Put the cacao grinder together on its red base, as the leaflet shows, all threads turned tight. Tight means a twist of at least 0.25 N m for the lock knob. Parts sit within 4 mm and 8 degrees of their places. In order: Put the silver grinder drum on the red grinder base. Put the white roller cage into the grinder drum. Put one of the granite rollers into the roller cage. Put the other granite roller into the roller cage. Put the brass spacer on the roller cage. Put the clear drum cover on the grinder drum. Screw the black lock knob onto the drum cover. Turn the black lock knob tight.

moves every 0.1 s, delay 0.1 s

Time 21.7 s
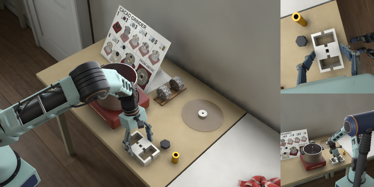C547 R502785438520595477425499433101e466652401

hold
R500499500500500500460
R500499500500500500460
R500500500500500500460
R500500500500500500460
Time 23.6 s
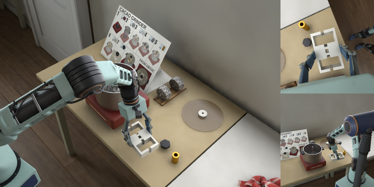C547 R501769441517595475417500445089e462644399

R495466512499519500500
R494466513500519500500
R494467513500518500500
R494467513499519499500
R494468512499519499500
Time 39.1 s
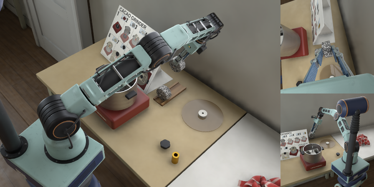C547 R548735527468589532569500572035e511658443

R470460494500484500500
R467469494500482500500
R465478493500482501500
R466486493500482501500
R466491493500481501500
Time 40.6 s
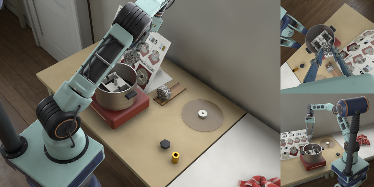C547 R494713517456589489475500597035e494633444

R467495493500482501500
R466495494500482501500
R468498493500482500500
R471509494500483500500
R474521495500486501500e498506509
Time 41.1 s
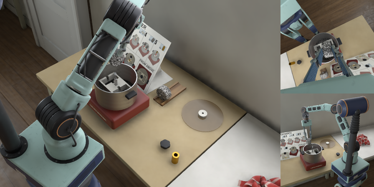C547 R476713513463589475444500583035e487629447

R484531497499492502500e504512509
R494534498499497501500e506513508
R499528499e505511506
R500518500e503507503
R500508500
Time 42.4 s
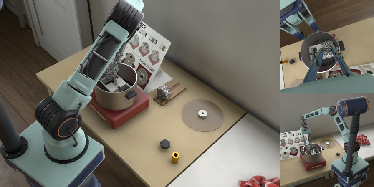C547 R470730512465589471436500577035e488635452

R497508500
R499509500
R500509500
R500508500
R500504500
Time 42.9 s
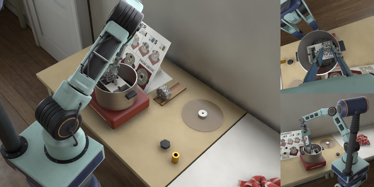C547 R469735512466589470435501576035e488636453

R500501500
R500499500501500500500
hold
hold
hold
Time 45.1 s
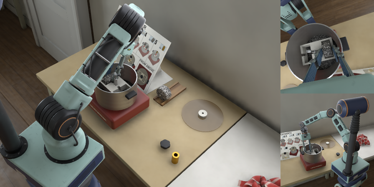C547 R469748512466590471435500576044e490642456

hold
hold
R500493499
R500483500e500493495
R500470500e498488492
R501460500500501500500e495483489
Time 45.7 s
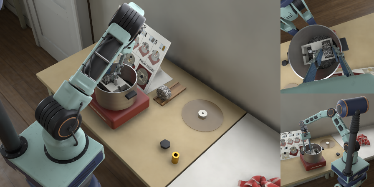C547 R469744512466590471435500576041e490640455

R505453500499504500500e495481487
R512455499499508501503
R520474499499513502500
R525494500499517502504
R528505500499519502500
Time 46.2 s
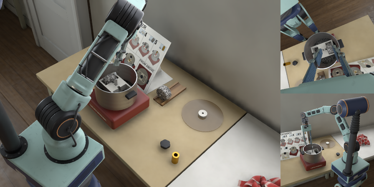C547 R474723512462589475445500583044e489631448

R528508500499519502500
R527509500499519502500
R527509500499519502504
R528509499500519502500
R528509499500519502500
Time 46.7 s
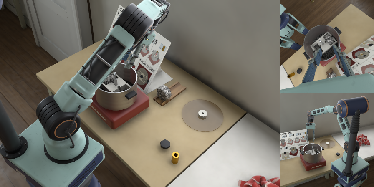C547 R489727512452587489477500597051e496634442

R527511500500519501500
R528513501500519501503
R528515500500519502500e515509488
R528518500500519502500e515510487
R529520500500519501500e513510488
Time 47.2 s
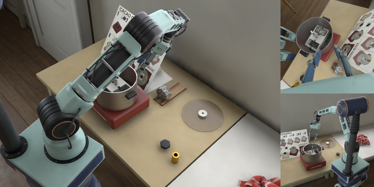C547 R504734512448585507513500599054e503638436

R528522500501518501500
R528524500501519501500
R528525500501519501503
R528525500501519501500
R527525500501519501500
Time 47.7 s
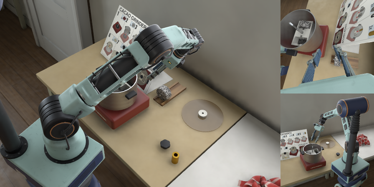C547 R520746511451583526547500588054e510644431

R526523500501518501500
R523521500501516500500
R518515500501512500500
R510510500501507500500
R506505500
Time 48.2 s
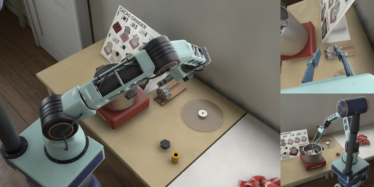C547 R533758511459582541571501570057e515651427

R502502499500501500500
hold
hold
hold
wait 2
R501506500
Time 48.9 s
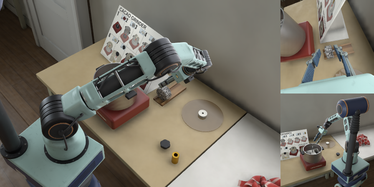C547 R535759511461582542573500568057e516651426

R502513499500501500495
R502522499
R502525499500500500492
R501523500
R500516500
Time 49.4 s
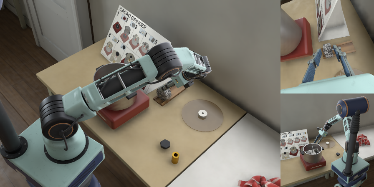C547 R535767511461582542574501568047e518657428

R499508500
hold
hold
R500499500500500500460
R500500500500500500460
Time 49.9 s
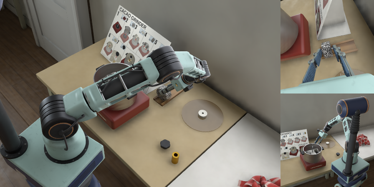C547 R535772511461582542574500567047e519660428

R500500500500500500460
R500500500500500500461
hold
hold
hold
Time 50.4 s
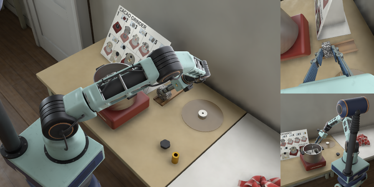C547 R535772511461582542574500568035e519660428

hold
R500493500
R500485500
R498471499500498500500e495481494
R495459498500495499500e493476494
R489455496500490499500
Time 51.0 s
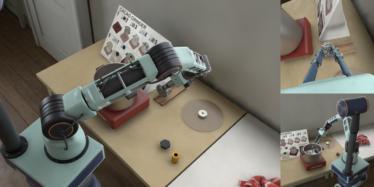C547 R535763510461582541572500569035e518655427

R482456494500485500500
R479459494500483499500
R479462494499482499500
R479464493499482499500
R479465494500481500500
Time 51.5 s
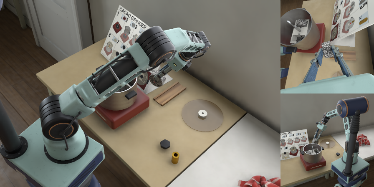C547 R525741507453584527550500587035e511642427

R478466493500481500500
R479469493499482499500
R478471493500482499500
R478474494500482499500
R479479493500481499500e492492504
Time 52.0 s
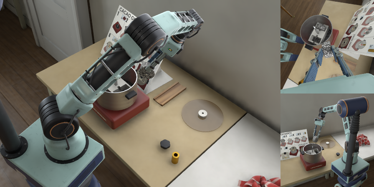C547 R513724504449585510517499598035e504633429

R479482494500481499500e493494504
R479486493500482499500
R479488493500482499500
R479490493501482499500
R479492494501482500500
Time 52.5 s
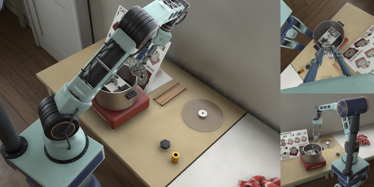C547 R501716500452587492482499598035e498629431

R480492493500482499500
R479492493500482499500
R479492494500482499500
R480495494500482499500
R481506494501484499500
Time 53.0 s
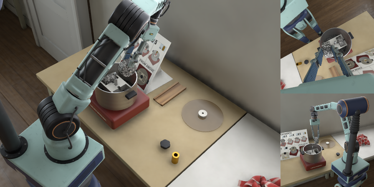C547 R490713497459588477450500586035e492624434

R484519494501487500500
R490530496500492500500e507510508
R496535499
R500528500
R500518500500500501500
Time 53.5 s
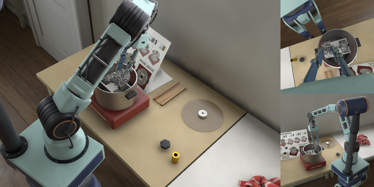C547 R484727495465589471436500577035e493627437

R500508500
hold
hold
hold
hold
hold
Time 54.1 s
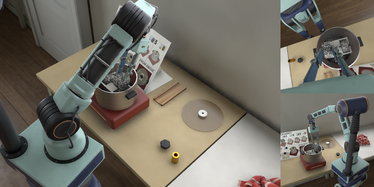C547 R484730495464589471436500577035e494629438

hold
R500502499501499499500
R500506499
R499508499501499500500
R499509499
R500509499
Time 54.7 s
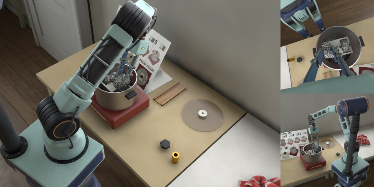C547 R483733495466589472435499576035e494629438

R500507500
R500504500
hold
hold
hold
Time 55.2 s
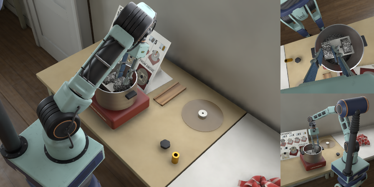C547 R483737495466590472435499576035e495630439

R500503500
R500509500
R500514500
R500516500
R500515500
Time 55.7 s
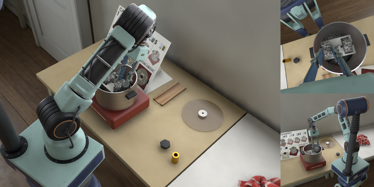C547 R483741495466589472435499576035e496632441

R500512500
R500510499
R500508500
R500504500
hold
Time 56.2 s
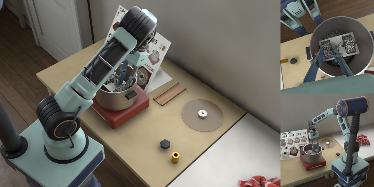C547 R483748495465589472435499576035e497636443

hold
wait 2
R500500500500500500510
R500500500501500500506
hold
hold
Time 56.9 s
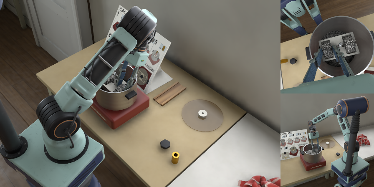C547 R483748495466590472435498576041e497635443

hold
hold
R500494500e502500497
R500485500
R501473500
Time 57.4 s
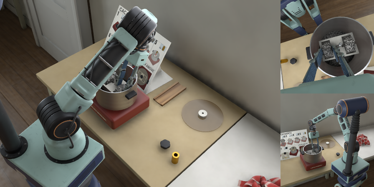C547 R483746495466590473435498576042e498635442

R501463499499499500500
R504457495499497500500
R508458489499494501503
R516477479499489501503
R523500471498485501500e507499489
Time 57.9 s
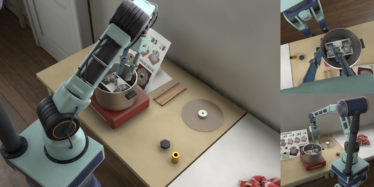C547 R486726491468590470430498571045e493626436

R526515467498482501500e512505491
R527520466498481501500
R526521466498482501500
R526520468498482501504
R527521467499482500500
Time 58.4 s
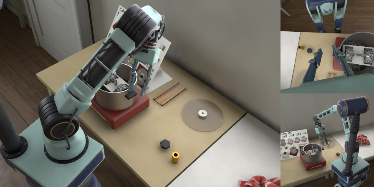C547 R500735473478588458410499545046e497627430

R527521467499482500500
R526521467499482500500e509504489
R526521467498482500500e509505489
R527522467498482499500e507504490
R526522468499482499500e506503490
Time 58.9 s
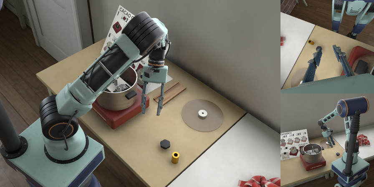C547 R515747455493587451401499512048e502629425

R526522467499482500500e507502489
R526522467499482500503e507503489
R526522468499482499500e506503489
R525521469499482499500e506503490
R524520471499483499500e506504490
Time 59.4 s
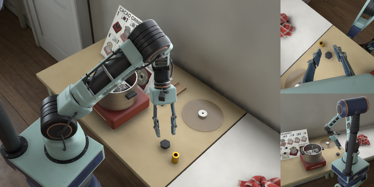C547 R529759437511586450402499478052e506631419

R521518474499486500500
R515513481499490500500
R510507488500493499500
R505503495
R501501498
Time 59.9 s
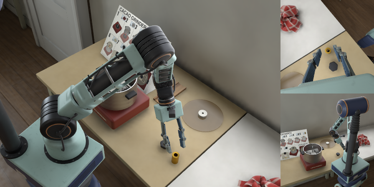C547 R538766426522585452409499458052e509633415

hold
hold
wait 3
R501507499
R501515499500500500496
R501524499
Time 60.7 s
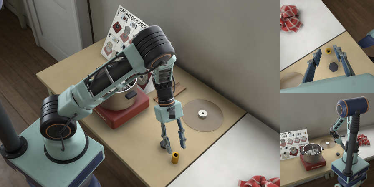C547 R538767426522585452409500458052e509634415

R501528499500500500491
R500524499
R500517500e508514503
R500508500
R500503500
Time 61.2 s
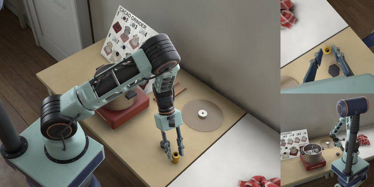C547 R538780425522585451409499458041e514643419

hold
R499500500500500500460
hold
hold
hold
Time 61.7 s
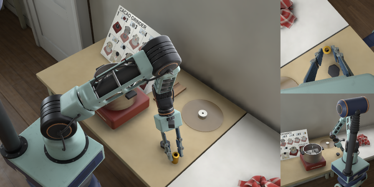C547 R538780425522585452409500458032e515644419

hold
hold
hold
hold
R500493500
R498484502500499500500
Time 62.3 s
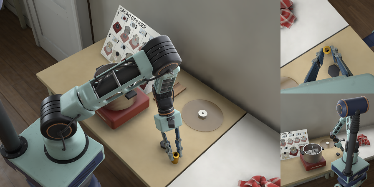C547 R538780425522585452409500458028e515644419

R493473508500495500500
R486465516500492500500
R478463525500488500500e477471504
R473466531499484500500e477475508
R471469533499483500500
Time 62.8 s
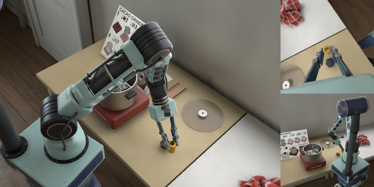C547 R532766432527585456415500448028e506631418

R470471534499483500500
R470471535500483501500
R470471535500483501500
R470470535500482500500e476483503
R470470535500482500500
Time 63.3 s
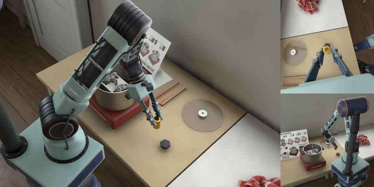C547 R516749451541585466436500423028e492619424

R470471535500483500500
R470471535500483500500
R470471536499482500500
R470472536499482501500
R469474537500482501500e485493501
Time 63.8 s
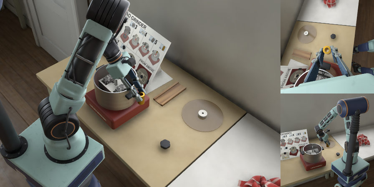C547 R499733471550585482466500406028e478610424

R468476537500481500500e489496503
R468479538500481500500
R467482538500481500500
R469486536501483500500
R473490531501485500500
